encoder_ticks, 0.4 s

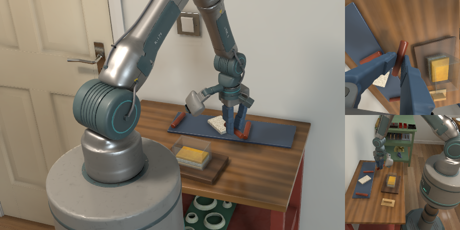R joints 34 48 111 0 21 -72, 450 -282 97, 0 -1 -100, -62 79 -1, 16. Torso joints 362. Camera -1108 -351 1165, 83 14 -54, 12 -99 -7
2434,2590,3310,2045,2285,1231,16,362

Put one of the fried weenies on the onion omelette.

2358,2509,3489,2063,2193,977,14,362
